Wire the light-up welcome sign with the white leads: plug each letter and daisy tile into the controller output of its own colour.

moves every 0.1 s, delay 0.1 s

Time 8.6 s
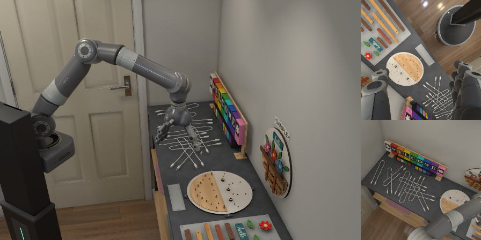C530 R503740603500600500415500552152t500408676i530590678m500590678r470590678e412648636

hold
B500500506
B500500521
R500500501 B500500539
B500500551
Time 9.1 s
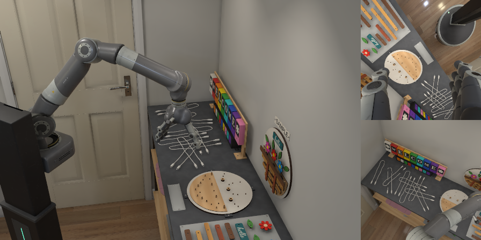C530 R503740613500600500412500547152t500408676i530590678m500590678r470590678e411648640

R499500502 B500500554
B500500547
B500500531
B501500512
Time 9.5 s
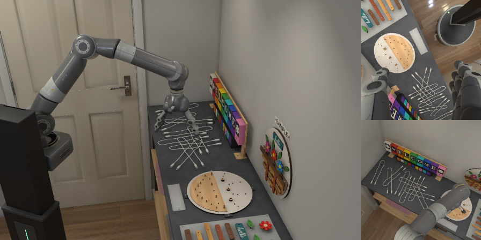C530 R501740634500600500406500535152t500408676i530590678m500590678r470590678e406648648

R501500498 B506500501
B514500498
B524500499
B533500500
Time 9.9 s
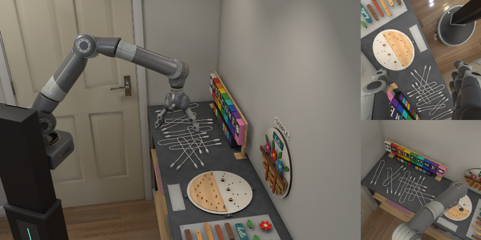C530 R502739639500600500406500534152t500408676i530590678m500590678r470590678e406648652

B541500500
B548500499
B555500499
R500500501 B560500500
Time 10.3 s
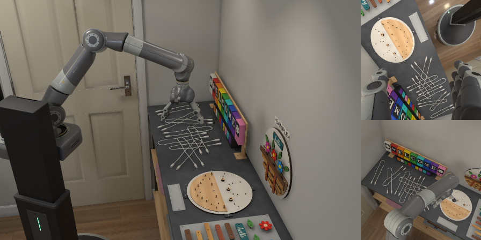C530 R509739657500600500406500534152t500408676i530590678m500590678r470590678e412648669

B563500500
B566500500
B567500500
B567500500
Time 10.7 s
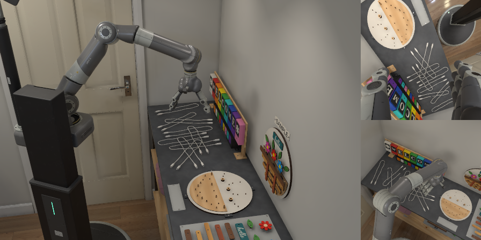C530 R520740688500600500406500534152t500408676i530590678m500590678r470590678e424648702

B565500499
B561500499
B557500500
B551500500
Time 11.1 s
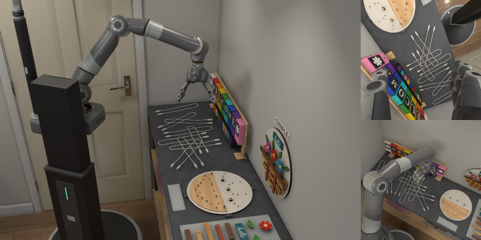C530 R528740711500600500406500534152t500408676i530590678m500590678r470590678e432648722

B544500500
B537500500
B528500500
B519500500
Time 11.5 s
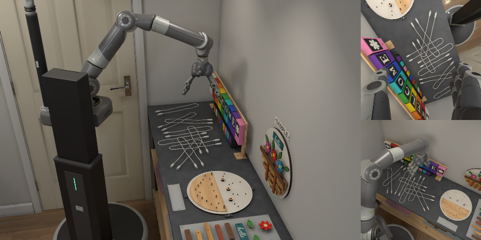C530 R534740729500600500406500534152t500408676i530590678m500590678r470590678e439648741

B509500500
B502500497
B500500491
B500500482
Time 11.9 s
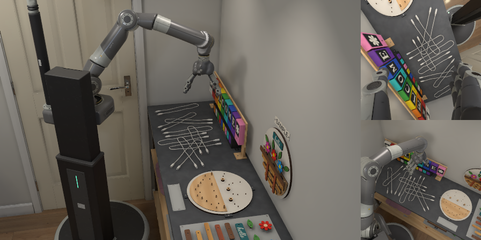C530 R536740731500600500406500535152t500408676i530590678m500590678r470590678e440648746

B500500472
R500500499 B500500463
B500500455
R500500498 B500500449
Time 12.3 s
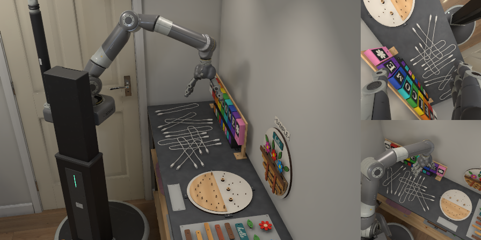C530 R538739712500600500411500545152t500408676i530590678m500590678r470590678e445648738

B500500442
B500500436
B500500431
B500500427
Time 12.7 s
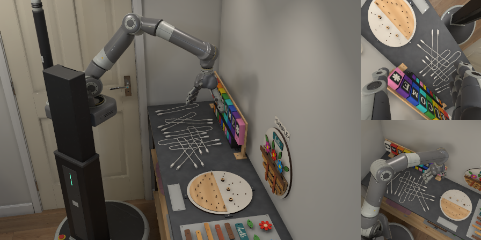C530 R536740681500600500421500562152t500408676i530590678m500590678r470590678e450648725

B500500424
B500500421
B500500421
B500500421
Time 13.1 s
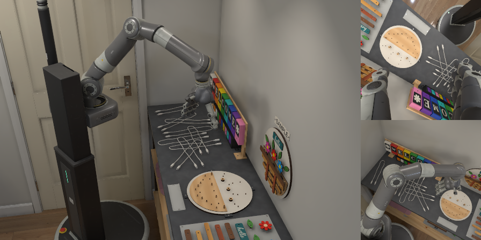C530 R526740644500600500438500579152t500408676i530590678m500590678r470590678e453648707

B500500422
B500500423
B500500427
B500500431
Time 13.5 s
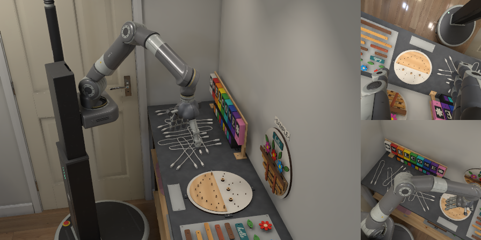C530 R510740615500600500456500590152t500408676i530590678m500590678r470590678e452648694

B500500436
B500500442
B500500450
B500500457
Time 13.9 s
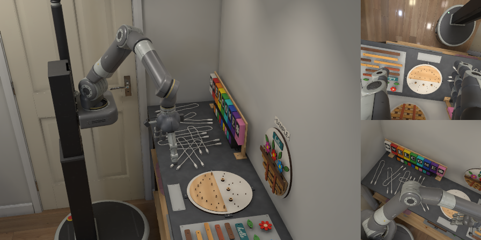C530 R490740591500600500474500597152t500408676i530590678m500590678r470590678e448648679

B500500465
B500500473
R501500501 B500500482
B500500491
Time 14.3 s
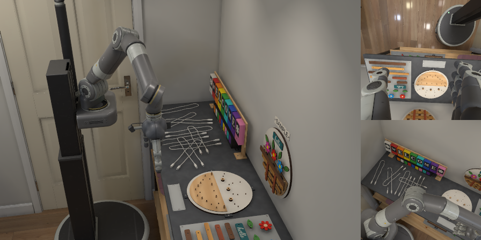C530 R478740581500600500484500599152t500408676i530590678m500590678r470590678e445648672

R501499501
hold
hold
hold
R500502500
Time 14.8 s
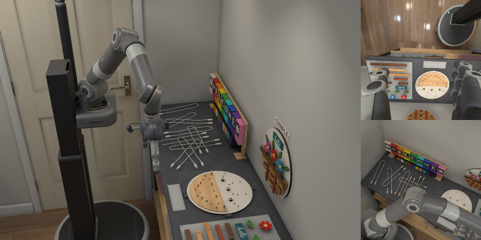C530 R477739580500600500485500599152t500408676i530590678m500590678r470590678e444648671

R500508500e500508500
R500515500e500516500
R500521500e500520500
R500525500e501521500
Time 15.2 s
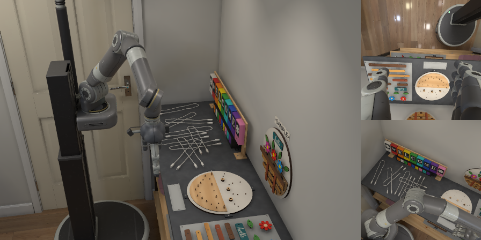C530 R477744580500600500485500599152t500408676i530590678m500590678r470590678e444651671

R500524501e501521500
R500520500e500520500
R500518500e499519500
R499518500e499519500
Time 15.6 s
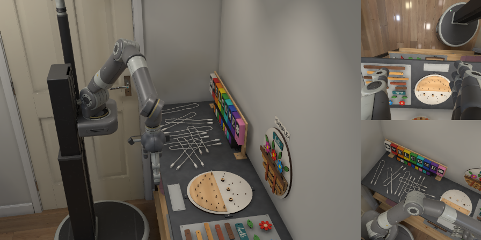C530 R477755580500600500485500599152t500408676i530590678m500590678r470590678e445661670

R499519500e500520500
R500519500e500520500
R500519500e500520500
R500518500e500520500
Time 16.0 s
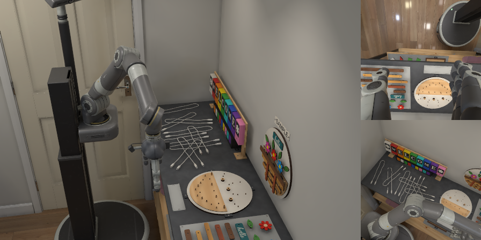C530 R477763580500600500485500599152t500408676i530590678m500590678r470590678e445670670

R500515500e499519501
R500509500e498513501
hold
hold
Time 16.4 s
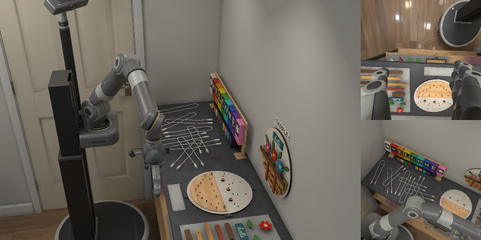C530 R477769580500600500485500599152t500408676i530590678m500590678r470590678e444677671

hold
R500501501
hold
Ri500502499r500502499
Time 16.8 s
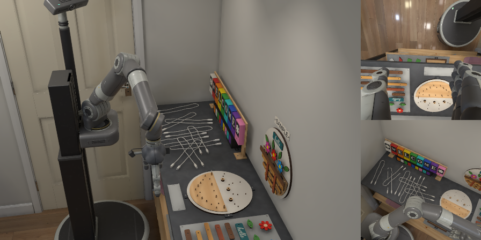C530 R477769580500600500485500599152t500408676i530590678m500590678r470590678e444677671

Ri500511495r500511495
Ri500517491r500517491
Ri500523487r500523487
Ri500521487r500521487
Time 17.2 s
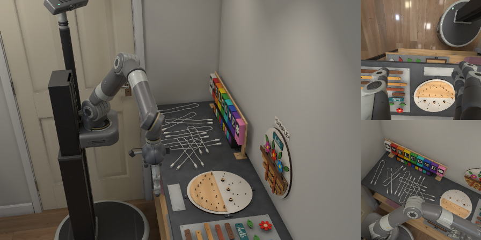C530 R477769580500600500485500599152t500408676i530607670m500590678r470607670e444677671

Ri500518487r500518487
hold
hold
Ri500504497r500504497
R504502514500496501500t500509500i500503497m500492500r500503497
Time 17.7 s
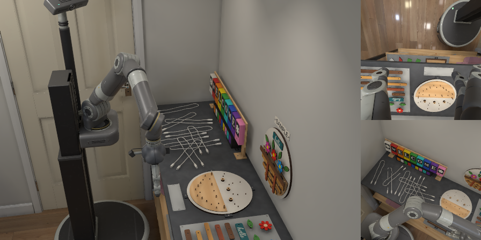C530 R477769580500600500485500599152t500407676i530623659m500590678r470623659e444677671

R509507538499488503500t500512500i500502498m500488500r500502498
R514510556498482505500t500511500m500489500
R515510561498481506500t500509499m500490499
R514510559498482506500t500508499m500489499
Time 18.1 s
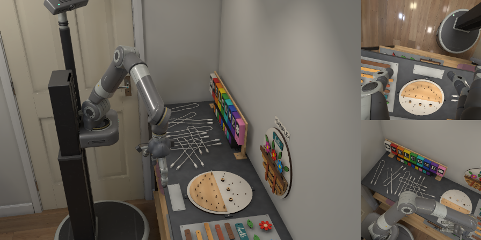C530 R483773601494600497462501592132t500420676i530625657m500576679r470625657e442670685

R513511558498482506500t500507499m500489499
R514511559498482506500t500506500m500488500e487488527
R514511560497482505500t500507500m500488500
R513510555497482504500t500508500m500494500
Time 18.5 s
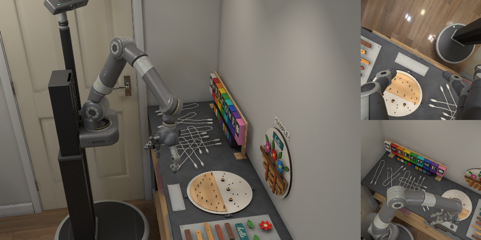C530 R488777624488599491440501580113t500427676i530625657m500563678r470625657e438666695

R512509550497484504500t500509500m500495500e494496523
R511509546498486504500t500509500e500499527
R510508544498487503500t500504500m500497500e501501530
R510508543497487503500t500508500i500496503m500482499r500496503e500501531
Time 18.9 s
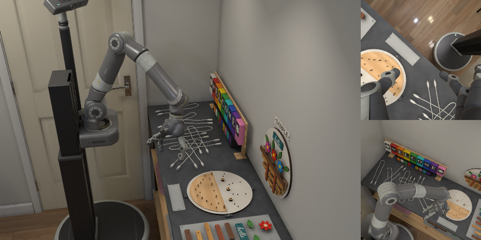C530 R493781646486598483423500563097t500436676i530625657m500557678r470625657e434663707

R510508544497486503500t500502500i500499500m500500501r500499500e500502531
R511509545497486502500t500503500i500501499r500501499e499503533
R510509547496486502500m500509500e498505534
R510509550495485502500t500502500e497506535
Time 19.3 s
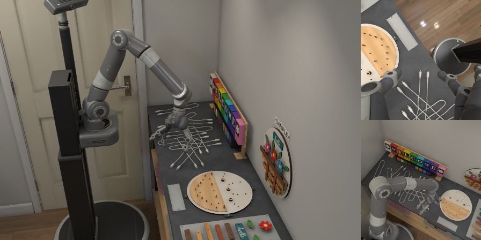C530 R498785666487596475411500545092t500440676i530624657m500555679r470624657e434664721

R512510554495483502500e496508538
R513511557495482502500e495510539
R512512558495482501500e493512539
R513511558495482501500e491513539
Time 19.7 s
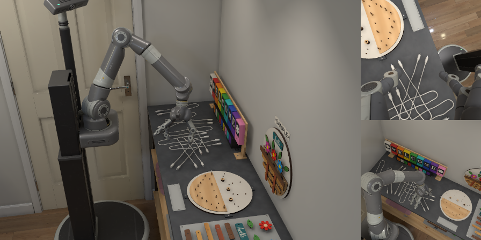C530 R504790693494593463401500517093t500441676i530625657m500557678r470625656e431669742

R513511558495481501500e489518545
R513512559495481500500e485525554
R512512560495482499500e480532557
R512511559495482499500e476537556
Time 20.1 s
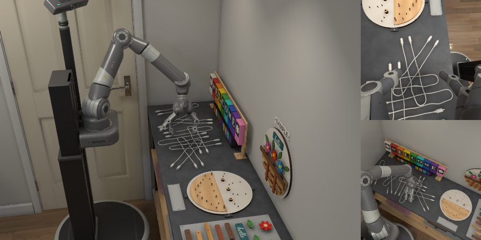C530 R510795719505589455401500488093t500441676i530625657m500557678r470625657e425680765

R513511558495481499500e474541553
R513511558495481498500e473541546
R512512558495481497500e476533533
R509509544496485498500
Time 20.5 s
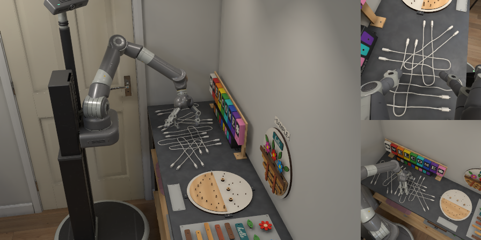C530 R516799742519585451407500464093t500441676i530625657m500557678r470625657e416694782

R504504520
R502501502
hold
R500500499
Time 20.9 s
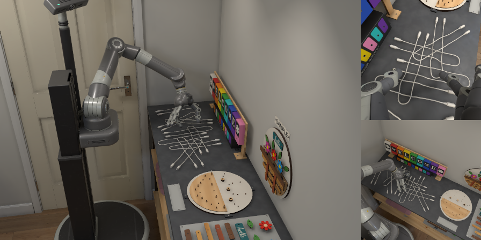C530 R518801751524584451411500455093t500441676i530625657m500557678r470625657e412700787

hold
R501499499500498500500t500504500m500495500
R509499494499487500500t500512498m500488497
R518499488498475501500m500488496
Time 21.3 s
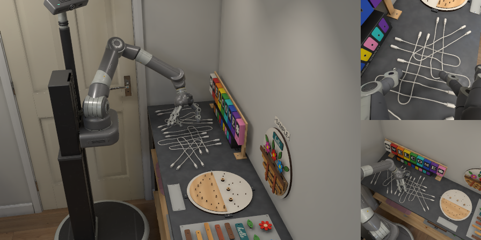C530 R519801751526584452413499451088t500443676i530625657m500555678r470625657e413699787

R522499485497470501500t500511493m500487490
R522499486497470500500t500511488m500486484
R522498487498470500500t500512484m500488487
R522498487498470500500t500511488m500490493
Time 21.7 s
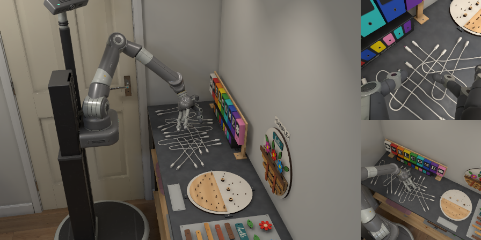C530 R529801745544582464442495418054t500458668i530625657m500535664r470625657e416690779

R521499487498472499500t500508493m500490498
R518499489498475499500m500493500
R516499490498477499500t500503500m500495500
R514501491499481499500t500504501m500495500
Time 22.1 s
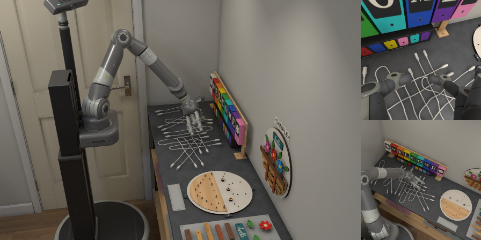C530 R538801740556581481480492402033t500468656i530625657m500525660r470625657e426678762

R513502492500484499500t500508501
R513504492500485499500t500505501
R514510493499486499500t500504500m500499500
R515518495500488499500t500499500
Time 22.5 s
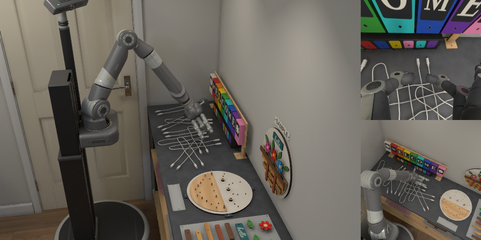C530 R544802736560580495505490401023t500474658i530625657m500521660r470625657e436673744

R513527498500492499500t500502499i500497502m500495498r500497502
R510529499t500502500i500500501m500501500r500500501
R505519501501499500500t500503499i500498502m500496498r500498502
Rt500502500i500502499m500502501r500502499
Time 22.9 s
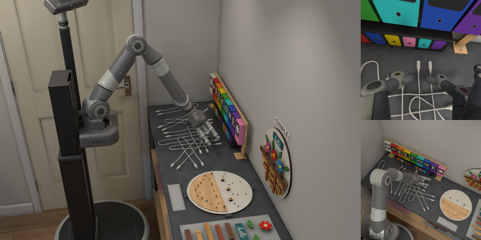C530 R549813736561580500514489402020t500476658i530624658m500519659r470624658e448678738

hold
hold
R508509501500499500500
R515518502500498500500
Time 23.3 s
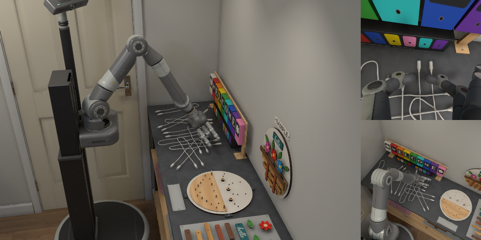C530 R550814736561579501515490402020t500477658i530625657m500520660r470625657e450678738

R515520502500498500500
R511517503500498500500
R507515502
R504514500
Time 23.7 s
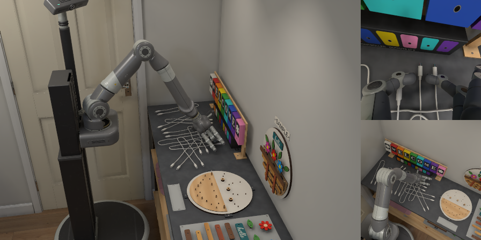C530 R555822737560580503518490402020t500477658i530625657m500520660r470625657e458685737

R502508500
hold
hold
Rt500499502
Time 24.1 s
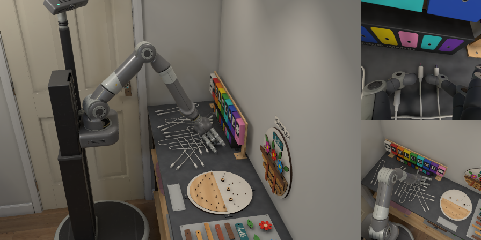C530 R556825737561579503518490402019t500478657i530625657m500520660r470625657e460687737

Rt500504501m500495500
hold
R500502498t500504501m500495500
Rt500503501m500495500
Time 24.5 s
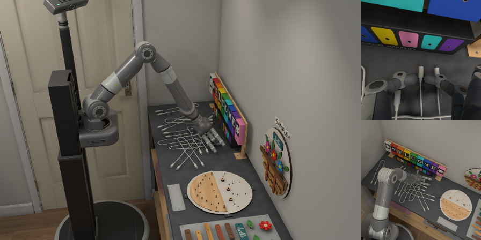C530 R556825737561579503518490402012t500481657i530625657m500516660r470625657e460687737

Rt500503501m500495500
Rt500503501m500495500
Rt500503500m500495500
Rt500499500m500499500
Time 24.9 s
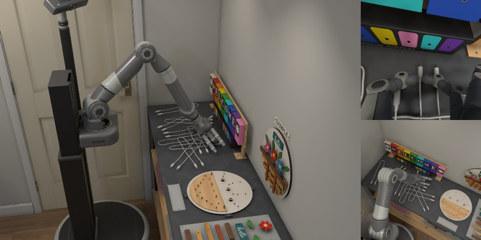C530 R556825737561579503518490402005t500483658i530625657m500511661r470625657e460687737

Rt500502499i500498501m500495497r500498501
Rt500504498i500497503m500493496r500497503
R499499500i500497503m500494497r500496503
R499495500i500494505m500493496r500493506
R500490501t500505498i500497503m500492496r500494505
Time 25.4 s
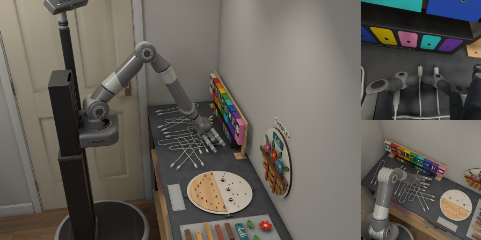C530 R556824737560580503518490402004t500483658i530622659m500511660r470622659e459687737

R500488501i500498501m500491495r500494505
R500488500t500506497i500501499r500495503
R500488500t500507496i500499500m500490494r500495504
R500491500i500499500m500489494r500494504
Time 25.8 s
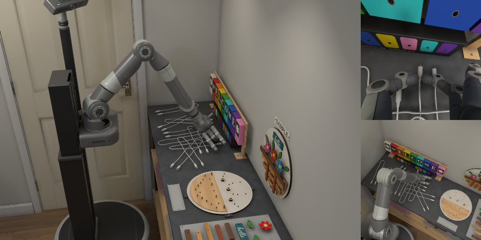C530 R556819737561579503518490402004t500483658i530615666m500511660r470614665e457683736

R500496500i500499500m500488494r500493505
Rt500508496i500501499m500487493r500495503
Rt500509495i500502498r500495503
Ri500503498m500486492r500495503
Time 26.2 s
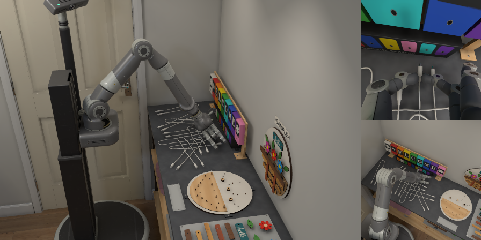C530 R556818737561580503518490402004t500483658i530608670m500511661r470608670e456683735

R501500493499505500500i500503498m500485491r500494503
R504499480498515500500t500510494i500503498r500494503
R507498473498523500500i500502499m500484490r500495502
R508498470497525500500t500511494m500483490r500495502
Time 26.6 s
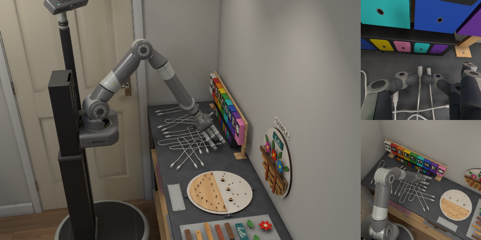C530 R557818733560580495507489401004t500483658i530607671m500511661r470601673e455684741

R508497469497525500500t500511493i500503498m500483489r500498501
R508497468497525500500t500512493m500482488r500501500
R508498467497525500500i500503498m500481488r500503498
R508499465497525501500t500513492m500480487r500504498e507536526
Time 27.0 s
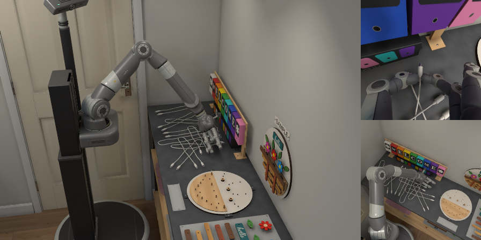C530 R560817719553580471470486406004t500484658i530610669m500511661r470599675e453695758

R508499463497525501500i500502498r500504498e513536517
R508500462497525501500m500479486e517536510
R507501465497522501500t500514491e519534503
R506504470498518501500m500478485
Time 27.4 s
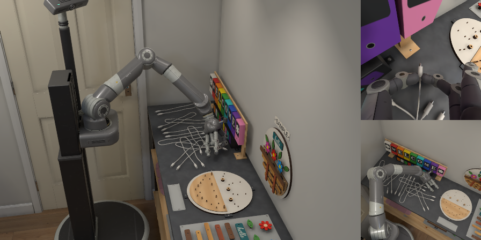C530 R563816702537579451437482424004t500484658i530609670m500511661r470603672e459710766

R504507478499514501500
R502510484499509501500t500515490m500477484r500499501
R501512491499504500500
R501514496t500515491i500504497m500477485r500496502
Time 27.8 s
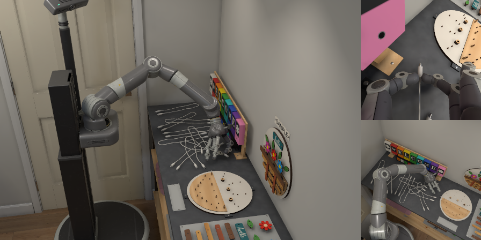C530 R565819692524579443423479440004t500484658i530606671m500511661r470603672e466720764

R500511500t500511493i500502499m500482489r500495502
R500505501t500510494m500485491r500495502
R500501500500500500500r500495502
R500500500t500512493m500482488
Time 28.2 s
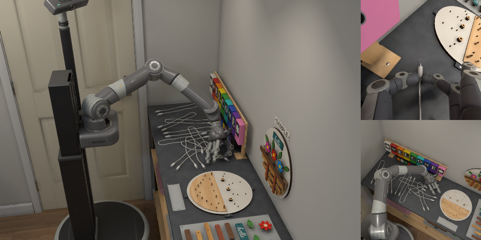C530 R565824691523578442422479441004t500484658i530607671m500511661r470599674e468724764

Rt500513492m500479486
Rt500512493m500481488r500498501
Rt500505497m500492496r500499500
R500500501t500499500m500501500r500501500
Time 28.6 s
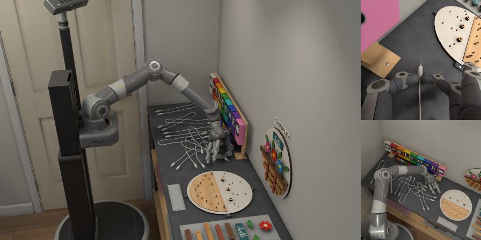C530 R565824691523578442422479441004t500484658i530608670m500511661r470597675e468724764

Rt500498500m500502500
Rt500496500m500504500
Rt500495500m500505500r500499500
Rt500493500i500507495m500509500r500507496
